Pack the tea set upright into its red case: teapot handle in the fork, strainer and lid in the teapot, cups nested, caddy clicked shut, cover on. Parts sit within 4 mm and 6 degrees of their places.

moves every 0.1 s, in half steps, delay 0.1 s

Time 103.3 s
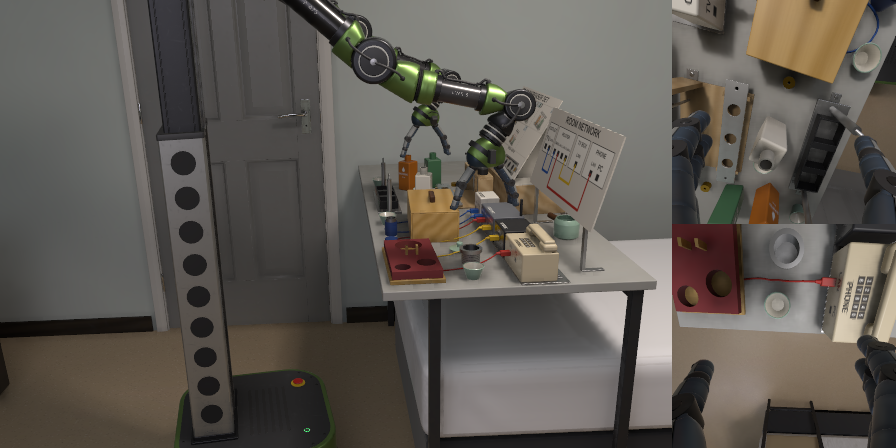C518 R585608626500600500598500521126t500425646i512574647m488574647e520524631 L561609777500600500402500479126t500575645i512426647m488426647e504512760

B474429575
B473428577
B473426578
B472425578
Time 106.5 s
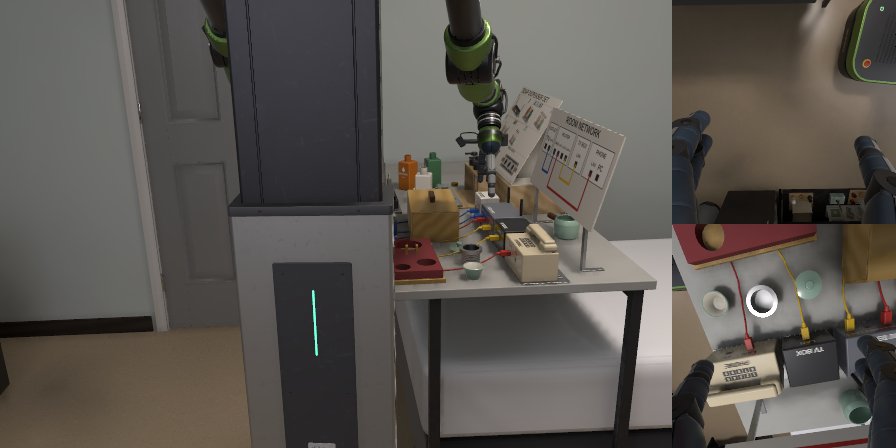C518 R595609665500600500509500600126t500425646i512574647m488574647e570524605 L443609687500600500491500400126t500575645i512426647m488426647e441512628

B496491508
R499498496 B493485513
B491479517
B488473522
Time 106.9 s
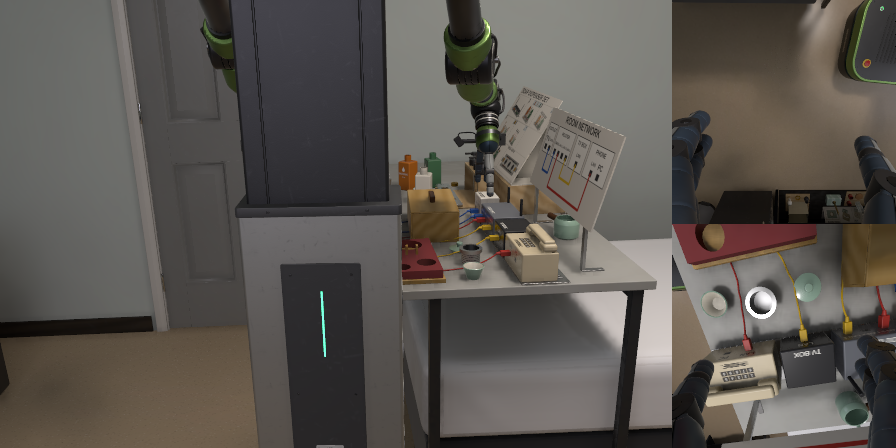C518 R594608666500600500506500600126t500425646i512574647m488574647e572524604 L442609683500600499494500400126t500575645i512426647m488426647e443512623

B485467526
B483462531
B482458535
B481453539
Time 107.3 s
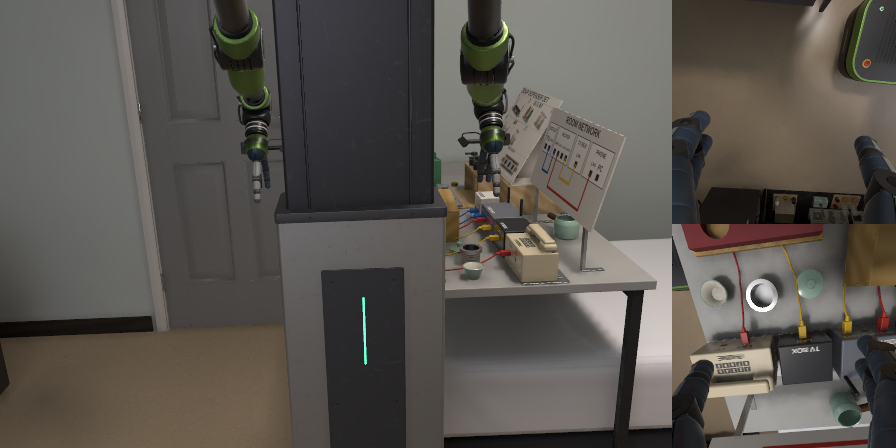C518 R597609666500600500497500600126t500425646i512574647m488574647e580524603 L444609670500600500503500400126t500575645i512426647m488426647e449512611

B479448542
B477444546
B475441549
B474437551
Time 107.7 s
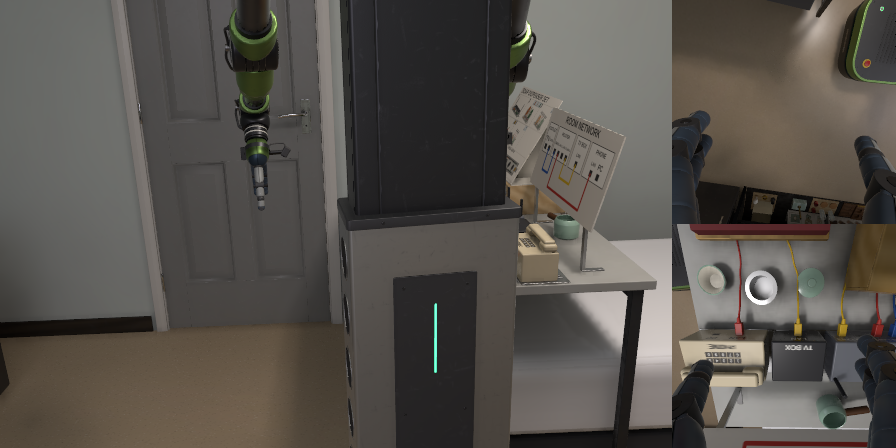C518 R599609668500600500484500599126t500425646i512574647m488574647e591524603 L447609652500600500516500401126t500575645i512426647m488426647e460512595

B473434553
B473432555
B472430557
B472429559
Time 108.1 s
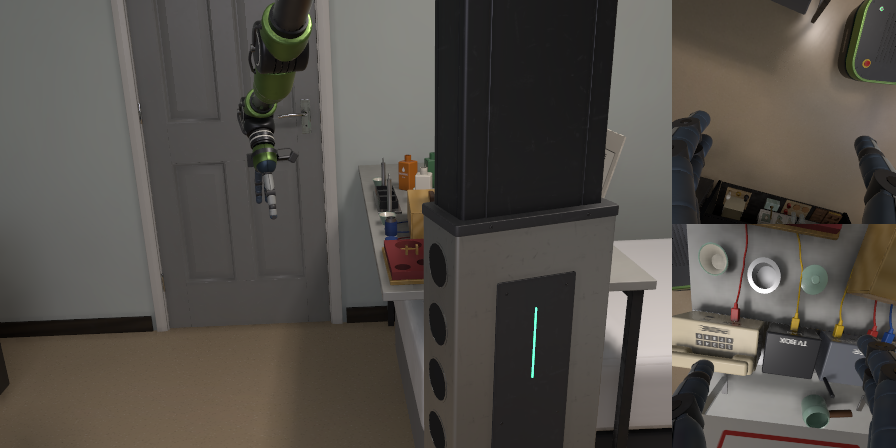C518 R603608671500600500467500594126t500425646i512574647m488574647e604524605 L456609628500600500533500405126t500575645i512426647m488426647e477512576

B471428560
B471427559
B471427559
B471427559
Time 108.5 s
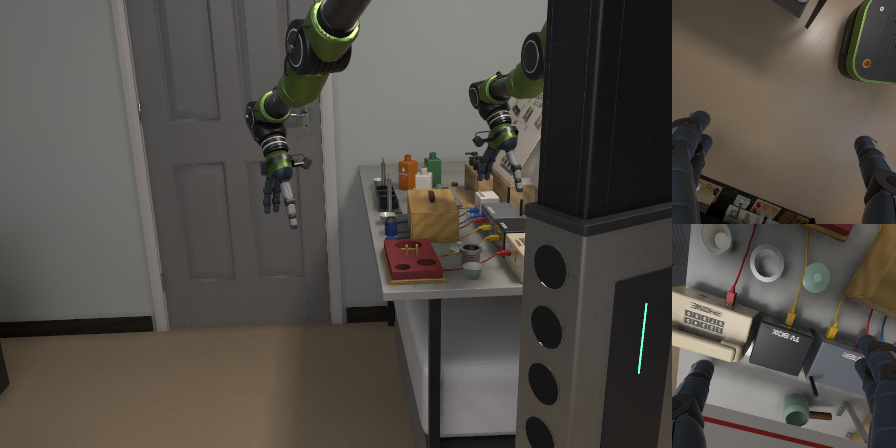C518 R606608673500600500454500589126t500425646i512574647m488574647e618524610 L467609610500600500546500411126t500575645i512426647m488426647e497512560

B472429559
B472430557
B473432555
B473435553
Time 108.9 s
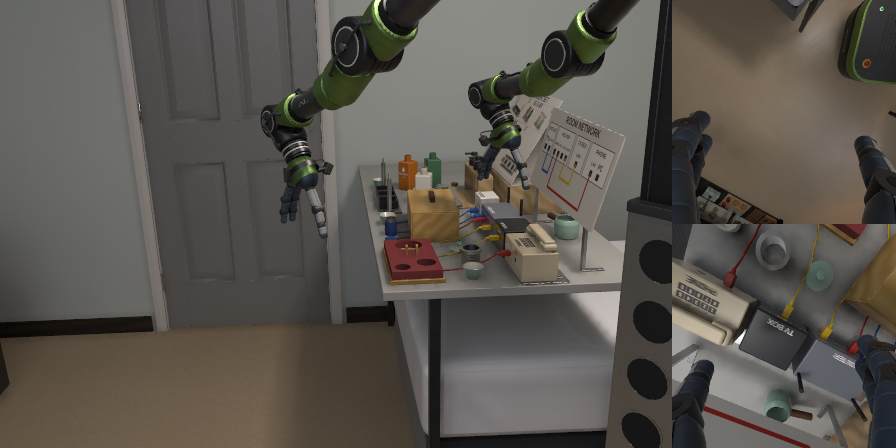C518 R608609677500600500440500580126t500425646i512574647m488574647e630524616 L482609592500600500560500420126t500575645i512426647m488426647e520511547

B475438551
B476441548
B477445545
B479449542
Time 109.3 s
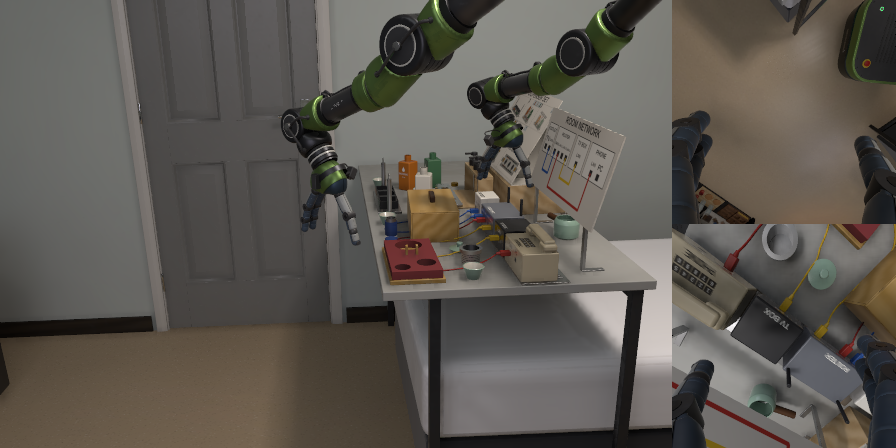C518 R610609680500600500429500571126t500425646i512574647m488574647e640524623 L496609578500600500571500429126t500575645i512426647m488426647e540512539

B481453539
B482458535
B484464530
B486469526
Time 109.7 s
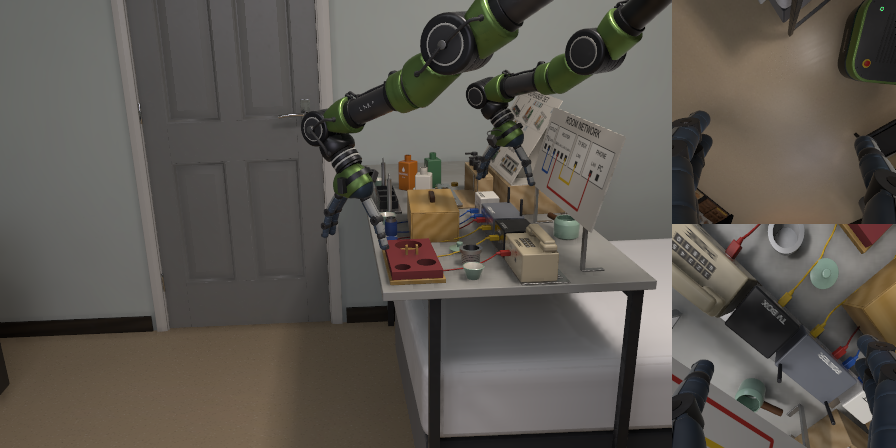C518 R610609683500600500422500563126t500425646i512574647m488574647e646524629 L508609570500600500578500437126t500575645i512426647m488426647e555512535

B489474522
B491479517
B494485512
B496491507
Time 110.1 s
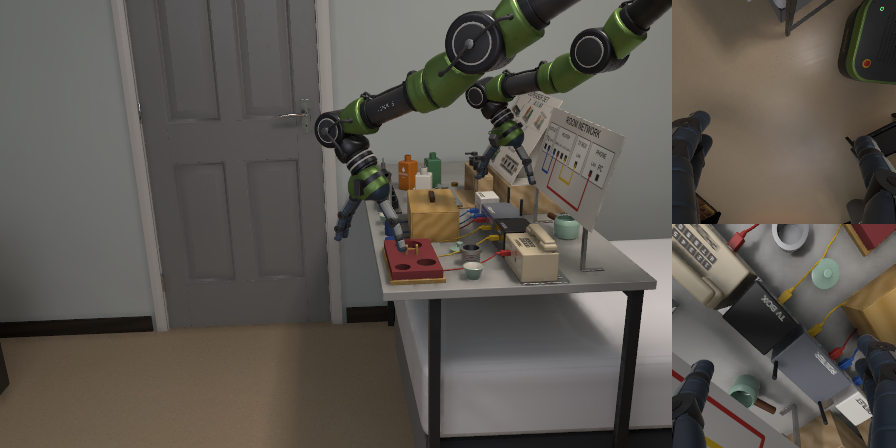C518 R611609684500600500419500559126t500425646i512574647m488574647e649524632 L514609566500600500581500441126t500575645i512426647m488426647e563512534

hold
hold
hold
hold
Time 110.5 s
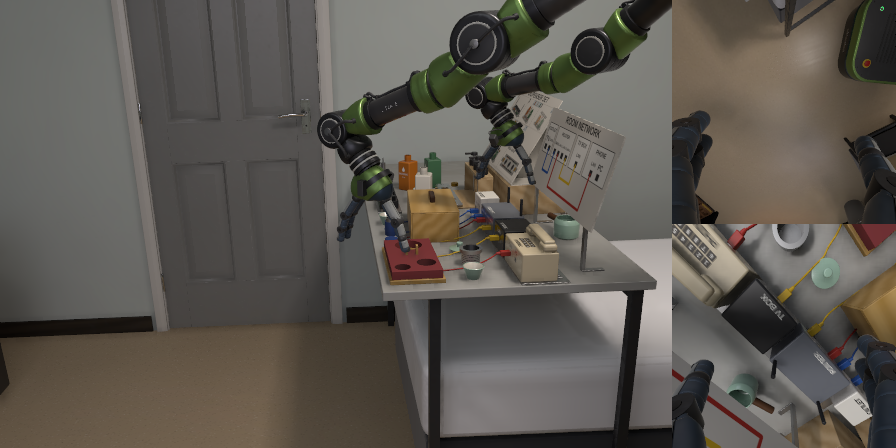C518 R610609684500600500419500559126t500425646i512574647m488574647e650524632 L514609565500600500581500441126t500575645i512426647m488426647e564512534

hold
hold
R503516507497488519500t500501500i500499500m500499500 L485500486503492507500t500498500i500502500m500502500
R503528514496476535500t500510500i500490500m500490500 L461506475508482513500t500490500i500510500m500510500e475480484
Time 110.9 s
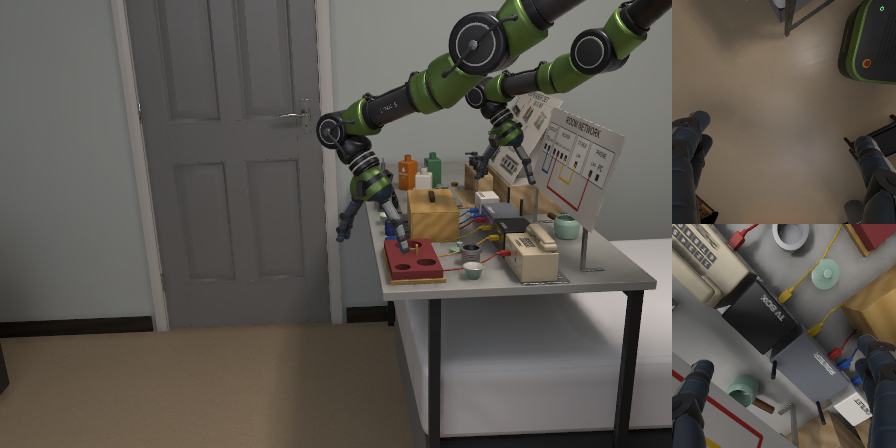C518 R610609684499600500418499558126t500425646i512573647m488573647e650524632 L514609565500600500581500442126t500575646i512427647m488427647e564512534

R505516513506470542500t500512500i500488500m500488500 L441510458512474518500t500488500i500512500m500512500e479500465
R509488506519472535500t500511499i500489499m500489499 L439508448512470518500t500489500i500511500m500511500e493526452
R512460500531476527500t500510499i500490499m500490499 L442504442512468518500t500489500i500511500m500511500e508548444
R522438496541476521500t500511500i500489500m500489500 L444500431512464518500t500489500i500511500m500511500
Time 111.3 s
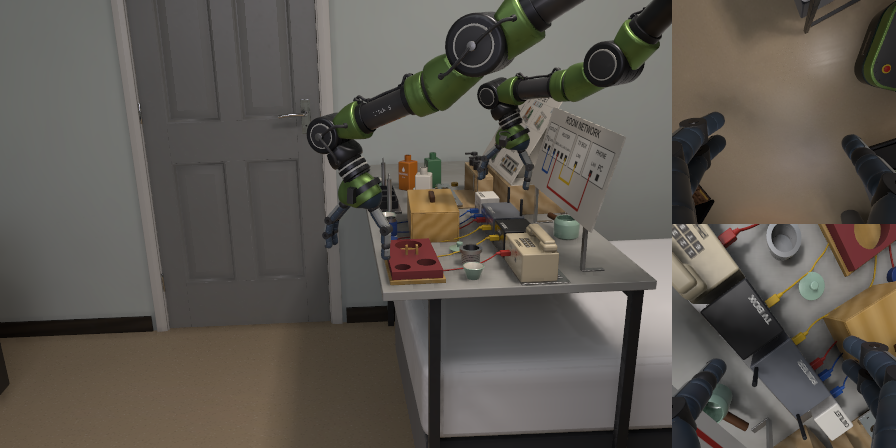C518 R610610687479598504413480544102t500440645i512558647m488558647e660534625 L504611559490599505588511454102t500560646i512441647m488441647e563514527

R536410497548470515500t500504500i500497500m500497500 L437496412512456522500t500489500i500511500m500511500
R553386498553462510500t500515501i500489501m500489501 L431494393513448524500t500489500i500511500m500511500
R567370502551456503500t500504500i500496500m500496500 L430490377515444526500t500489500i500511500m500511500
R576364504548454493500t500512500i500490500m500490500 L435486368515442526500t500499500i500501500m500501500
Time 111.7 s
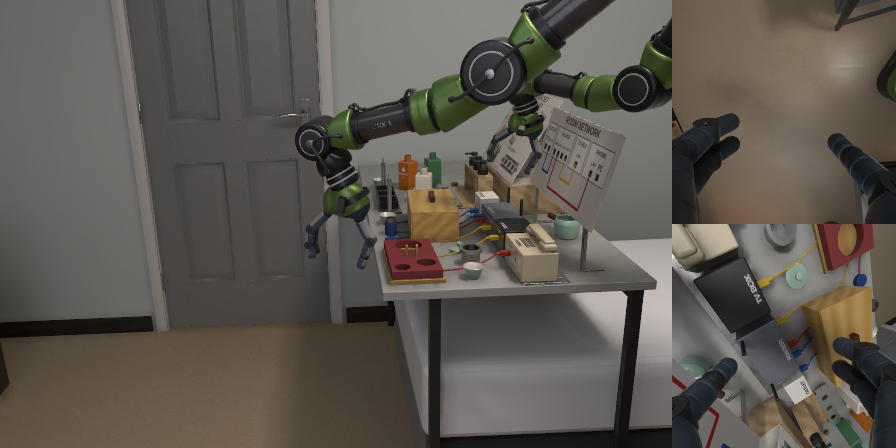C518 R616595687470592523409465521079t500452646i512549647m488549647e671545610 L493611545477597507595524479074t500546646i512455647m488455647e566524515

R581364507542454486500t500497500i500501500m500501500 L446480362515440524500t500487498i500510499m500510499
R585366509537454479500t500496500i500502500m500502500 L457478357512440522500t500496500i500505500m500505500
R589370510530454476500 L467474356512440520500t500499500i500501500m500501500
R597376508527454472500 L479470353512442520500t500501500i500500501m500500501
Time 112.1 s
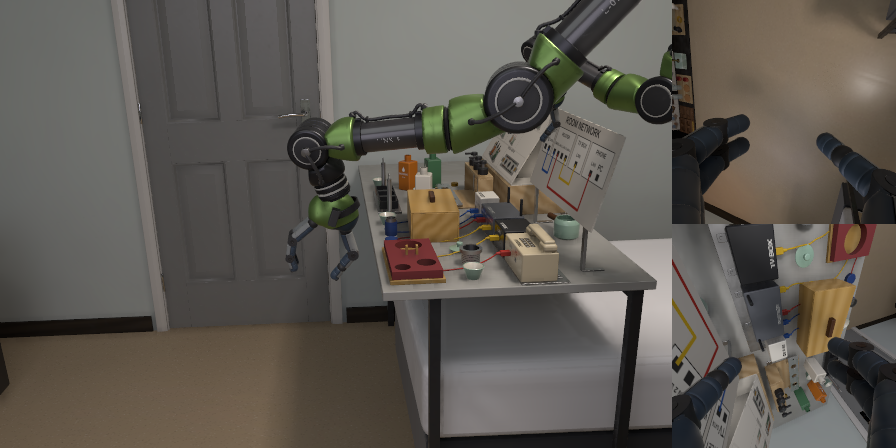C518 R629574689469589534405471491082t500450646i512549647m488549647e678549603 L485608524464593505593535511063t500540646i512461647m488461647e572533502

R607384506525454473500 L489466354512442520500i500501500m500501500
R618398500525452473500 L501464353514442518500t500499500i500501500m500501500
R631416496523450473500 L511464353513442516500
R643440490523446473500 L519462354513442514500
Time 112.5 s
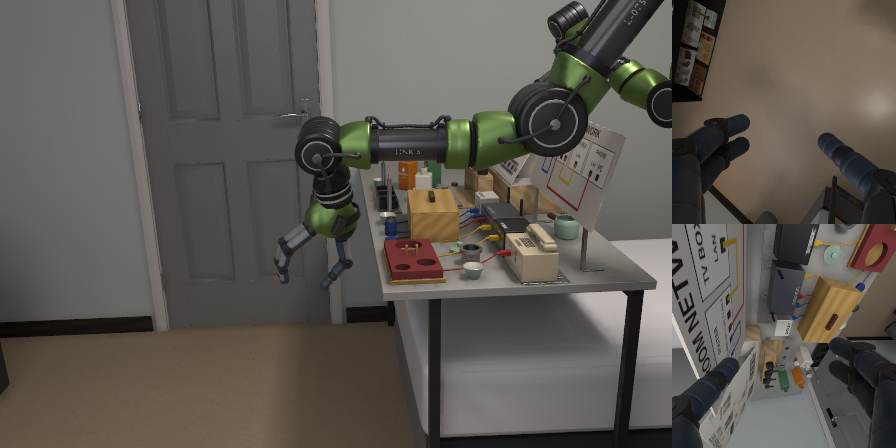C518 R645558690472588539408487463083t500449646i512549647m488549647e684551598 L483603501455589499581542541062t500540645i512461647m488461647e581540492

R650466484522446474500 L530460358513444514500
R653494480520444476500 L537458363513444514500
R650518476518444478500 L548458365512446512500
R645544479515444481500 L555458370512446510500
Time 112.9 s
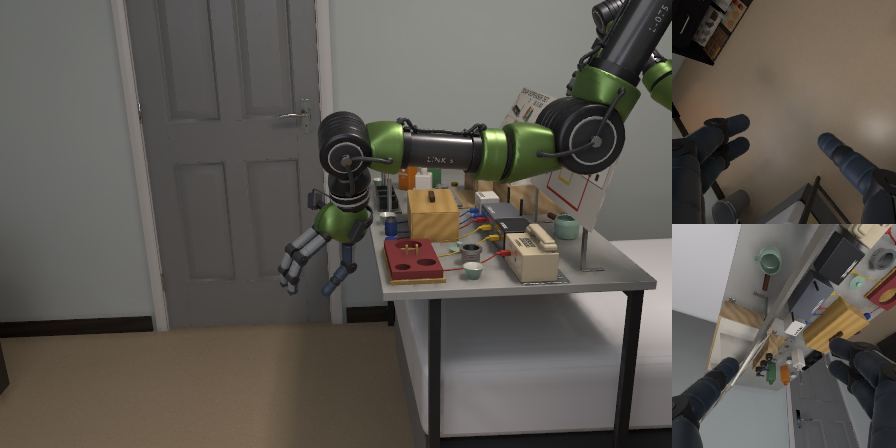C518 R668555687471588539422503437083t500449646i512549647m488549647e693553585 L488596479450586491562543566062t500540645i512461647m488461647e590544485

R630570486512448486500 L564458374512448510500
R603596497506454491500 L569460381514448508500
R563618513501462496500 L575458388514448508500
R521634527498468498500 L580458395513450506500
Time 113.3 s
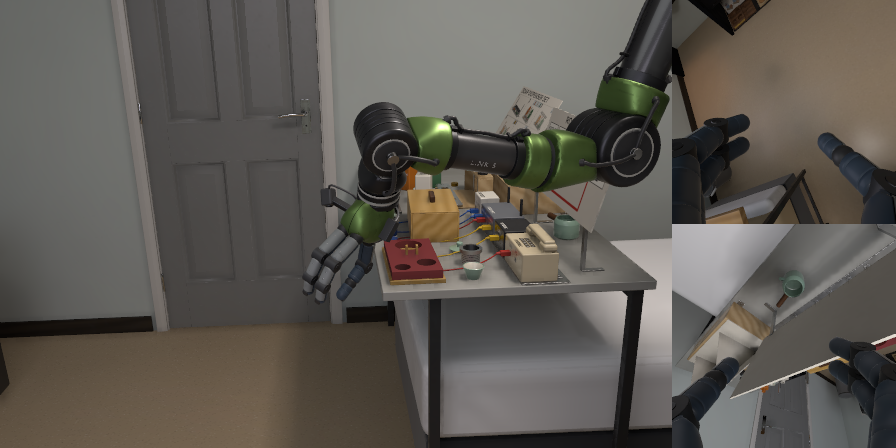C518 R685567686467588534442510419083t500449646i512549647m488549647e694553573 L498590460450585483540540583062t500540645i512461647m488461647e600548481

R483638540496470503500 L586458403513450506500
R457636545497472505500 L593460407513452506500
R446634547495472507500 L596460413515452505500
R443634543495472507500 L599462418515454503500
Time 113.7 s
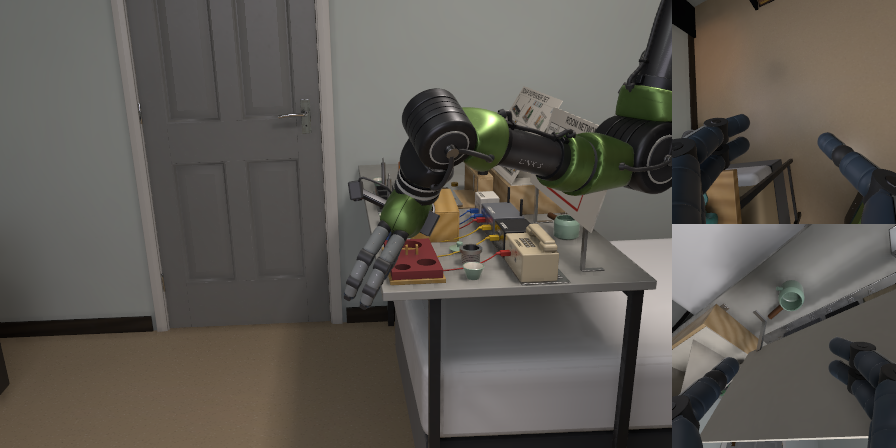C518 R681588692461588526456507411083t500449646i512549647m488549647e694553576 L511584445453585477515534593062t500540645i512461647m488461647e609550481

R448640538493472507500 L600464426516454501500
R457638530493474507500 L598468435516458501500
R469628520493482505500 L588476447514464499500
R482604512494490503500 L570484460512472498500
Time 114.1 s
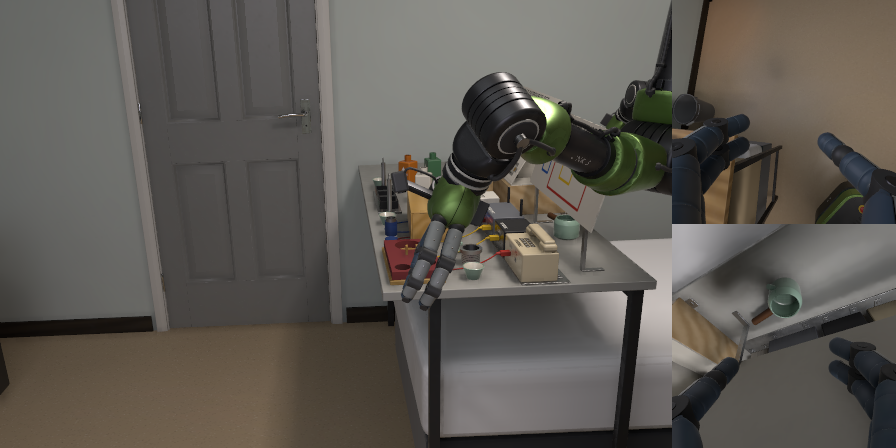C518 R673612697454587516469501405083t500449646i512549647m488549647e694553585 L527579434458587474491524597062t500540645i512461647m488461647e617552481

R493566503496496501500 L546490475
hold
hold
L504500497
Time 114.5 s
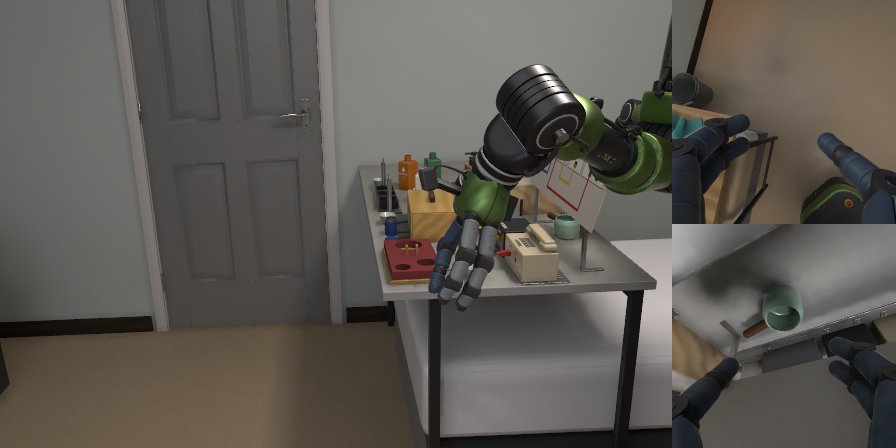C518 R672618698454587515470500405083t500449646i512549647m488549647e694553588 L531578432460588474487522597062t500540645i512461647m488461647e619552482

R500500500
hold
R502500500
hold
L502498500502500500500
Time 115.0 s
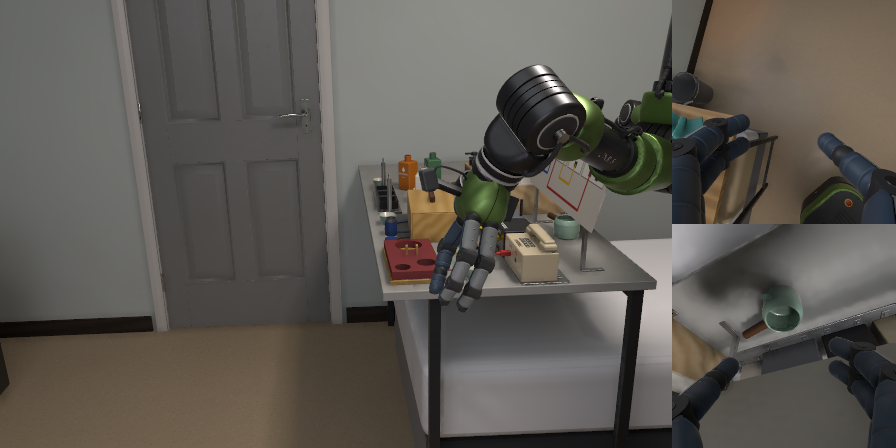C518 R672618698454588515470500405083t500449646i512549647m488549647e694553588 L531578432461588474487522597062t500540645i512461647m488461647e619552482

R504498497 L504498497
hold
hold
hold
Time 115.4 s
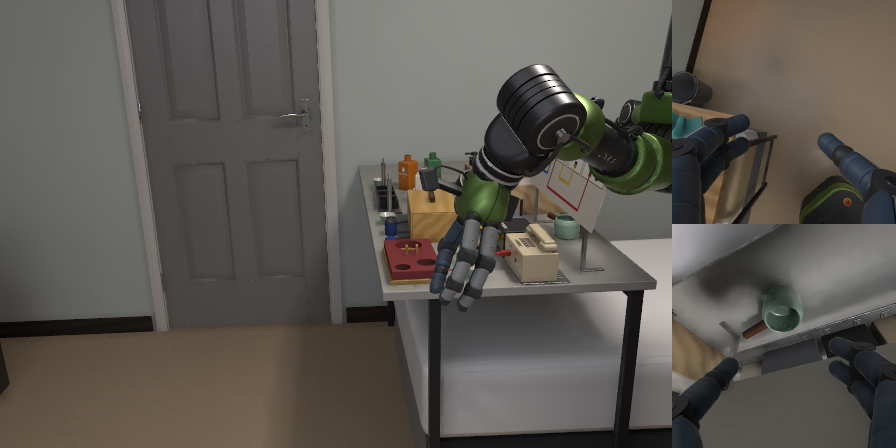C518 R672618698454588515470500405083t500449646i512549647m488549647e694553588 L532578432461588475487522597062t500540645i512461647m488461647e618552482

hold
R502506500e500506502 L502506500e500506500
R502522500e500522502 L502520500e500522500
R502542500e500540502 L502540500e500540502
R502558500e500552502 L502560500e502554502
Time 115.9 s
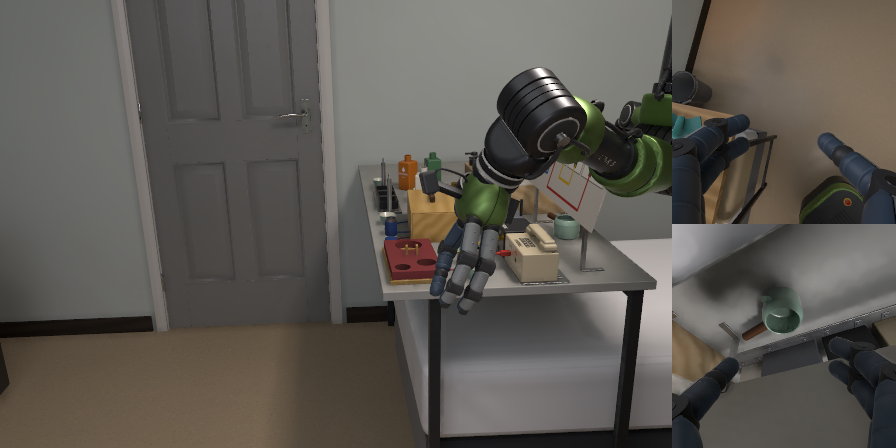C518 R672622698454588515470500405083t500449646i512549647m488549647e694555588 L532582432461588475487522597062t500540645i512461647m488461647e618554482

R502568500e500558502 L502568500e503558504
R502564500e500558502 L502566498e502560502
R502562500e500558502 L502562498e502558502
R502554500e500558500 L502554498e500558500
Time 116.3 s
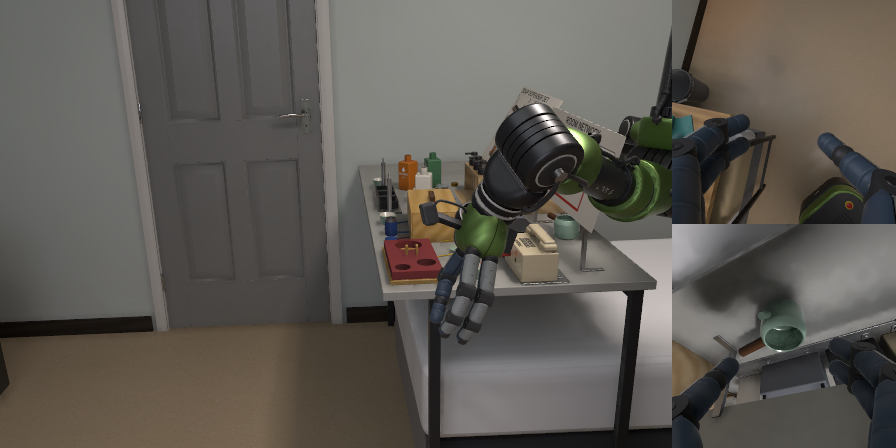C518 R672631698454588515470500405083t500449646i512549647m488549647e694564588 L532591432461588475487522597062t500540645i512461647m488461647e619563482

R502544500e500558498 L502542498e498556498
hold
L502510500
hold
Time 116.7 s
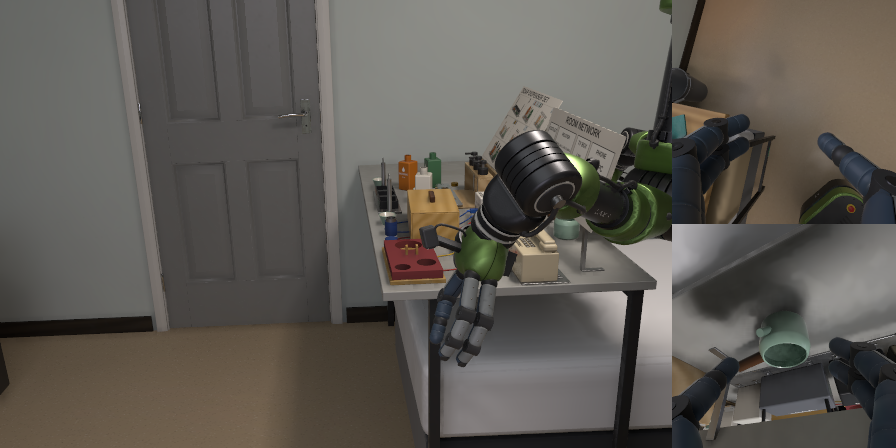C518 R672636698454588515470500405083t500449646i512549647m488549647e694571588 L532596432461588475487522597062t500540645i512461647m488461647e618570481

hold
R485516505
R467534510500498500500
R450552515
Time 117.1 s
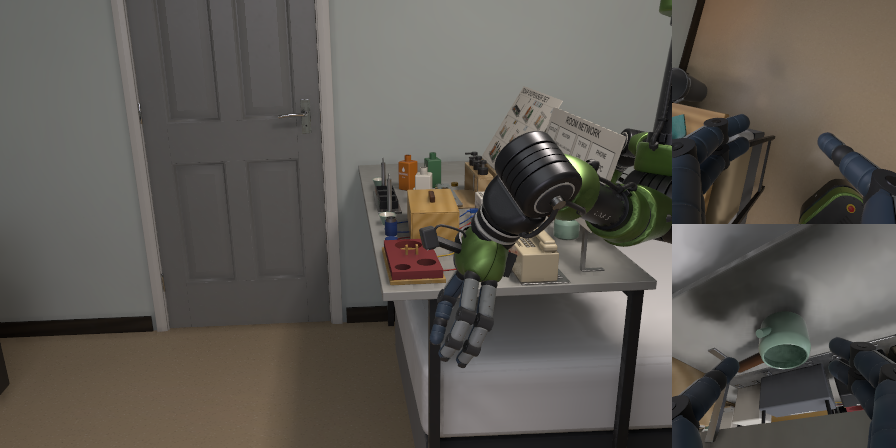C518 R669639699454588514470500404083t500449646i512549647m488549647e694571589 L532596432461588475487522597062t500540645i512461647m488461647e618570482

R446564516
R456564514
R469556510
R483538505500500502500
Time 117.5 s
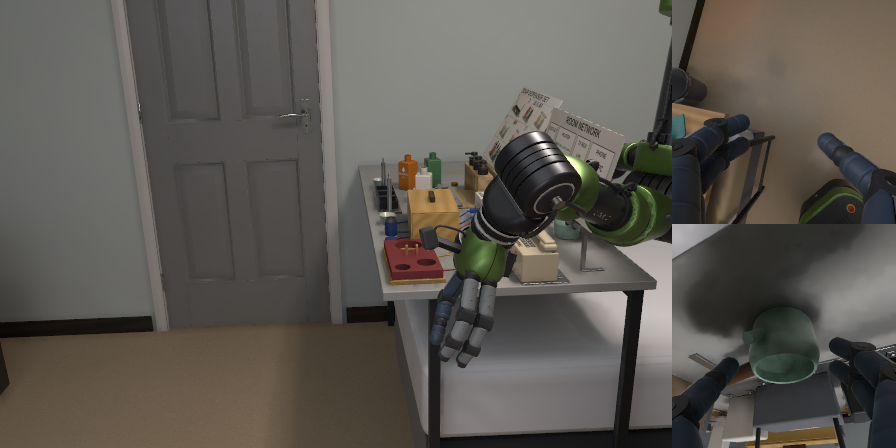C518 R663647701454588514471500404083t500449646i512549647m488549647e693570595 L532596432461588475487522597062t500540645i512461647m488461647e618570482

hold
hold
Rt500503500i500496500m500496500
Rt500504500
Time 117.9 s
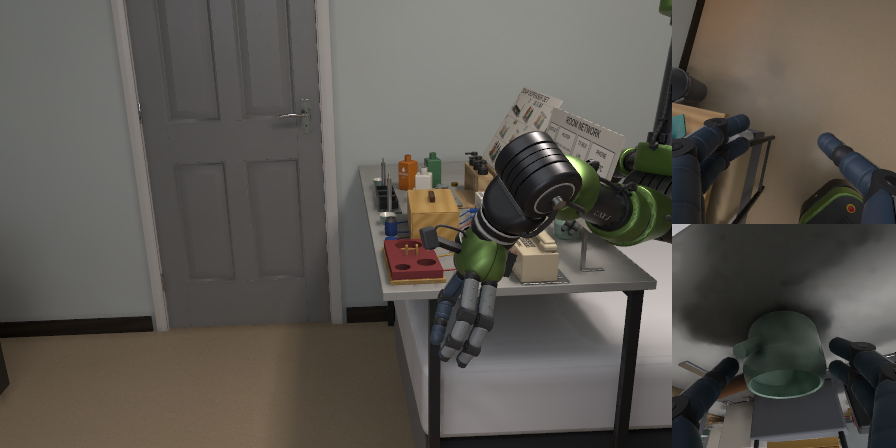C518 R662650701453587514471500404080t500451646i512547647m488547647e693570596 L532596432461588475487522597062t500540645i512461647m488461647e618570482

Ri500496500m500496500
Rt500504500i500495500m500495500
Rt500504500i500495500m500495500
Rt500504500i500495500m500495500
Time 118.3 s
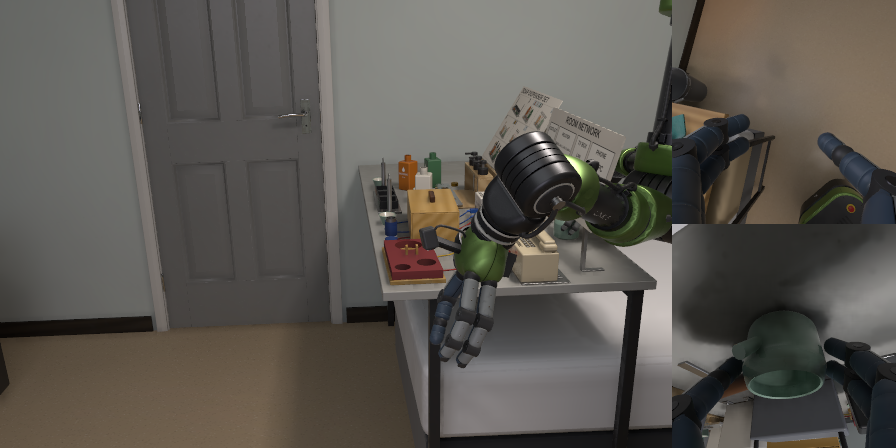C518 R662650701453587514471500404071t500455646i512543647m488543647e692570596 L532596432461588475487522597062t500540645i512461647m488461647e618570482

R502498498t500504500i500495500m500495500
Rt500504500i500495500m500500499
Rt500501500i500499500m500499500
Rt500509499i500494499m500493499
Rt500518497i500488498m500486498
Rt500523495i500483497m500482497
R502496498i500483497
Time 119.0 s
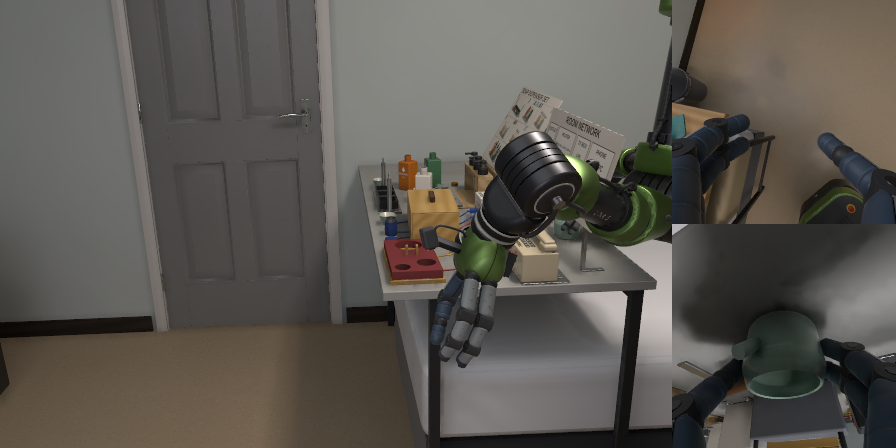C518 R662650701453587514471500404063t500459645i512539647m488540646e693570596 L532596432461588475487522597062t500540645i512461647m488461647e618570482

R507476495t500523495i500481497m500480497
R515456485500504500500
R538446464500510500500
R560448440500514500500
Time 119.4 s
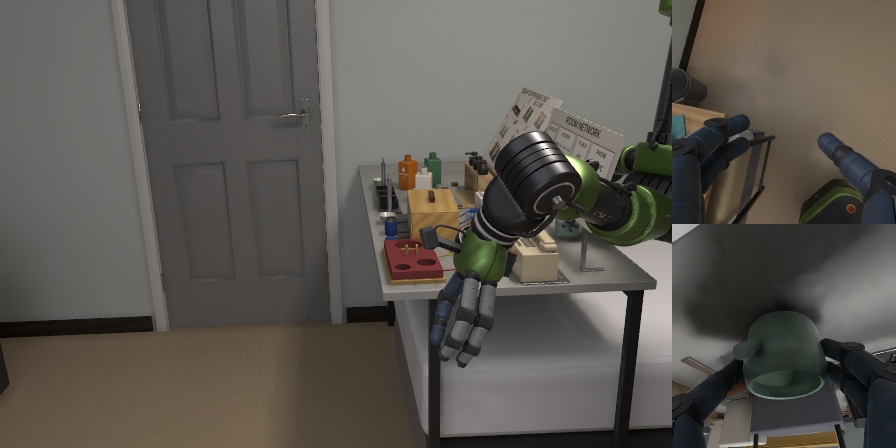C518 R665644698454587515468500405063t500460645i512539647m488540646e693571592 L532596432461588475487522597062t500540645i512461647m488461647e618570482

R579460420500518500500
R589468408500520500500
R590474406500520500500
R587478410500520500500
